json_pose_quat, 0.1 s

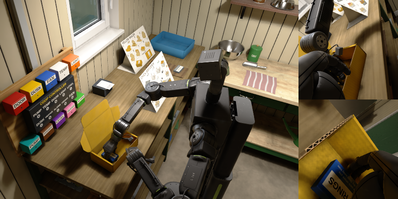R 547 112 26, 16 -6 -99, 36 93 0, 50, tips 14 6 105, 20 69 105, 5 68 105, -8 36 47, -18 35 43. L 378 202 161, 4 -10 -99, -34 93 -10, 54, tips 13 -9 105, 17 -76 106, 3 -76 106, -10 -77 102, -26 -94 82. Base. Camera 221 958 1210, 11 -76 -64, -98 -19 6
{"right": {"position": [0.547, 0.112, 0.026], "rotation": [0.084, 0.181, 0.980, -0.016], "gripper": 0.050, "thumb": [0.014, 0.006, 0.105], "index": [0.020, 0.069, 0.105], "middle": [0.005, 0.068, 0.105], "ring": [-0.008, 0.036, 0.047], "little": [-0.018, 0.035, 0.043]}, "left": {"position": [0.378, 0.202, 0.161], "rotation": [0.009, -0.173, 0.983, -0.052], "gripper": 0.054, "thumb": [0.013, -0.009, 0.105], "index": [0.017, -0.076, 0.106], "middle": [0.003, -0.076, 0.106], "ring": [-0.010, -0.077, 0.102], "little": [-0.026, -0.094, 0.082]}, "base": [0.000, 0.000, 0.000]}

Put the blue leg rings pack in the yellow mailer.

{"right": {"position": [0.547, 0.112, 0.017], "rotation": [0.086, 0.181, 0.980, -0.016], "gripper": 0.035, "thumb": [0.014, 0.021, 0.104], "index": [0.019, 0.062, 0.105], "middle": [0.005, 0.061, 0.104], "ring": [-0.008, 0.035, 0.047]}}
